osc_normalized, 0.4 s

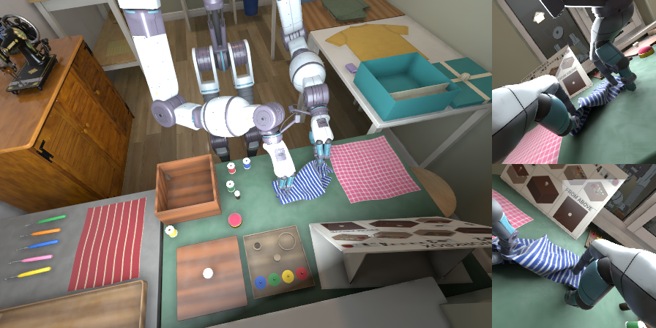R 549 127 23, 1 0 -100, 100 4 1, 27, tips 21 25 153, 22 91 155, 9 54 93. L 507 282 36, 49 -3 -87, -87 7 -49, 0, tips 22 -50 152, 25 -69 153, 9 -56 78. Base. Camera 939 -33 745, -56 5 -83, 18 98 -7

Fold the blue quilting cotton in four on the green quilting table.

[0.000, 0.000, -0.036, 0.000, 0.000, 0.000, 0.55, 0.000, 0.000, 0.000, 0.000, 0.000, 0.000, 0.000, 0.000, 0.000, 0.000, 0.000, 0.000, 0.000, 0.000, 0.000, 1.00, 0.000, 0.000, 0.000, 0.000, 0.000, 0.000, 0.000, 0.000, 0.000, 0.000, 0.000, 0.000]
